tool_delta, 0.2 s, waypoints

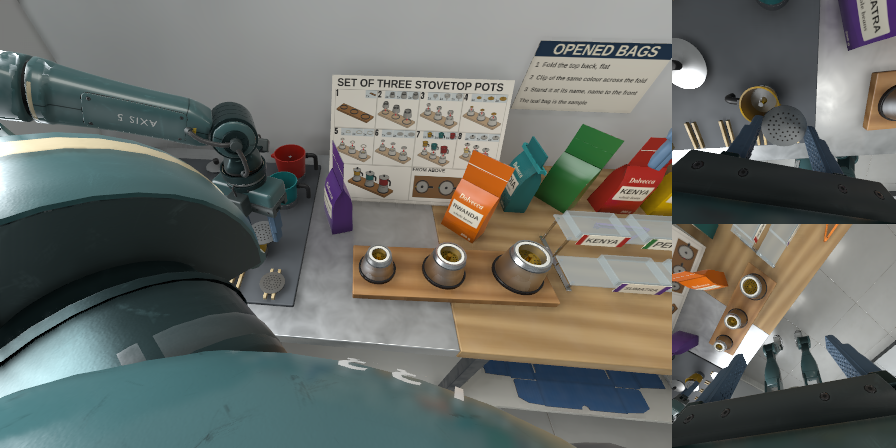R 355 161 199, 0 100 0, 71 0 -71, 110. L -143 423 382, 0 100 1, 93 0 -37, 59. Base. Head 45 47. Camera 538, 0 73 68, 100 0 0

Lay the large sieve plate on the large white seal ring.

R500500500 L525548493499500503496 B500500500
